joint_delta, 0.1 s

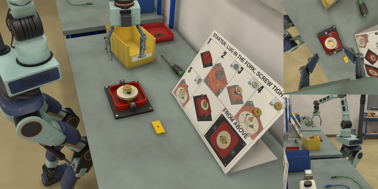R joints 90 11 40 105 -8 67 67, 276 -341 212, 0 0 -100, 91 -41 0, 100. Torso joints 328. Base. Camera -156 -1090 729, 43 65 -63, 83 -55 0

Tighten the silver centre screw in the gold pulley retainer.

done
